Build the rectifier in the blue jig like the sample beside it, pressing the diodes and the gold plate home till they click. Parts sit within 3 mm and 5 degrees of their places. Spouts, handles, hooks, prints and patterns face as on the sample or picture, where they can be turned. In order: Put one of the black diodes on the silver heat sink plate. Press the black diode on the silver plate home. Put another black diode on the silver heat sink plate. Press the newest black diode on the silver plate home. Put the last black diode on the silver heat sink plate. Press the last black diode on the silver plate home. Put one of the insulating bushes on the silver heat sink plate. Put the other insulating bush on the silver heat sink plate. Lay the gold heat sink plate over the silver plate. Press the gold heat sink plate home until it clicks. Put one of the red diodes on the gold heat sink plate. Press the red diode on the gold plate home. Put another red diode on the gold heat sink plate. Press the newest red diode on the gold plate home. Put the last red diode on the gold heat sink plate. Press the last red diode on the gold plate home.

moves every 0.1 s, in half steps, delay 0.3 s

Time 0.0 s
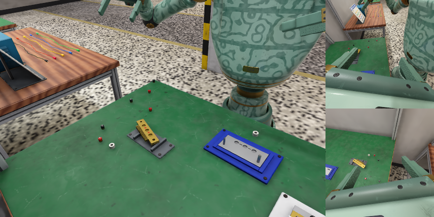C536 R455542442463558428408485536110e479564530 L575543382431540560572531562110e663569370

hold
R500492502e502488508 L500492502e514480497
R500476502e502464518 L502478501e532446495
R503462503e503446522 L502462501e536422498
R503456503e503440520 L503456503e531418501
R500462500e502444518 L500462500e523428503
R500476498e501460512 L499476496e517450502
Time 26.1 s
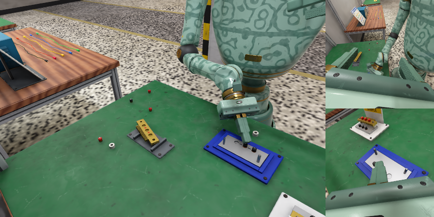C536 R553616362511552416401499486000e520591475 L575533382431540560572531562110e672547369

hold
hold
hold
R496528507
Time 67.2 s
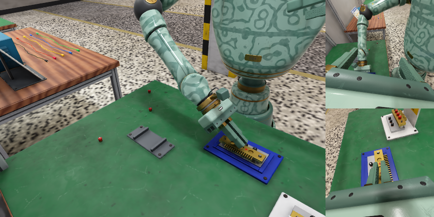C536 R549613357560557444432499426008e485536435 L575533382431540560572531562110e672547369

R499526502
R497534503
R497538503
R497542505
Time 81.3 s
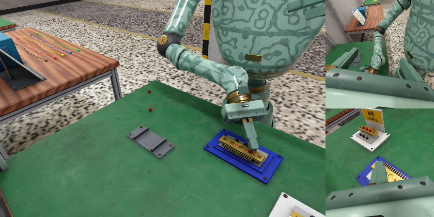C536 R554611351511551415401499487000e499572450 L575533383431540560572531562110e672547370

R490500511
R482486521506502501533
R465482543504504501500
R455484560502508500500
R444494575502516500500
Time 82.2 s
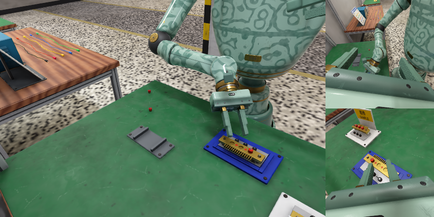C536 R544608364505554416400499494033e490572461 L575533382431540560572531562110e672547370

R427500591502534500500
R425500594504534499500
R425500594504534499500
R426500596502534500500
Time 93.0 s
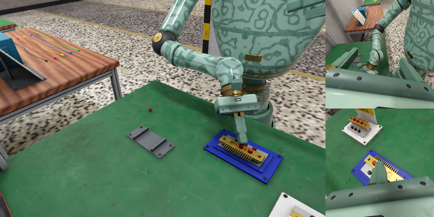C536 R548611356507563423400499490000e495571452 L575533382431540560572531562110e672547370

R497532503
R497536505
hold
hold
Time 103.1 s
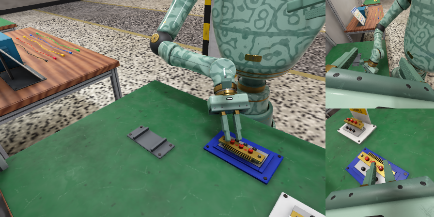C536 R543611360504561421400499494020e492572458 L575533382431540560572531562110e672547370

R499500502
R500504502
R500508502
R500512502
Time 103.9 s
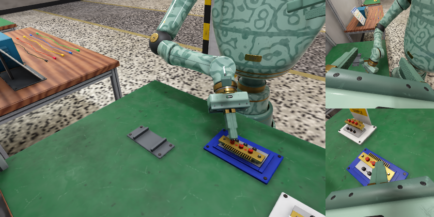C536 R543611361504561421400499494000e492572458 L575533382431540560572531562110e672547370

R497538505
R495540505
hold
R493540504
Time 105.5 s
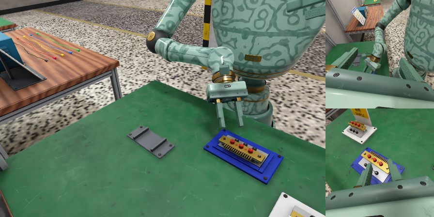C536 R542604369504560420400499495040e488572463 L574533382431540561572531562110e672547369

R501498512
hold
hold
hold
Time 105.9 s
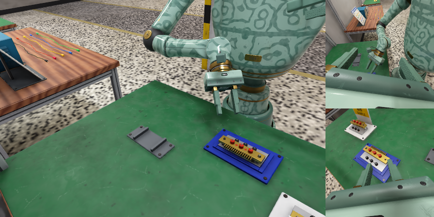C536 R542601378504561421400499495040e485572469 L575533382431540560572531562110e672547370

hold
hold
hold
hold
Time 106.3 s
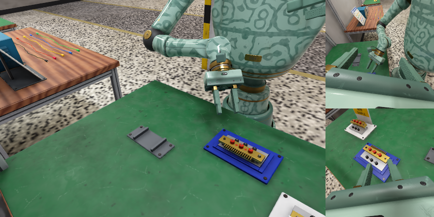C536 R542601378504561421400499495040e485572469 L575533382431540560572531562110e672547370

hold
hold
hold
hold
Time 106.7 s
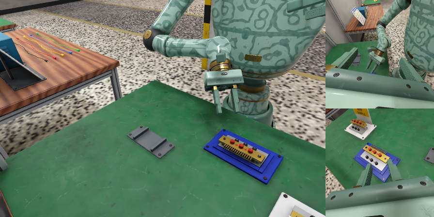C536 R542601378504561421400499495040e485572469 L575533382431540560572531562110e672547370

done
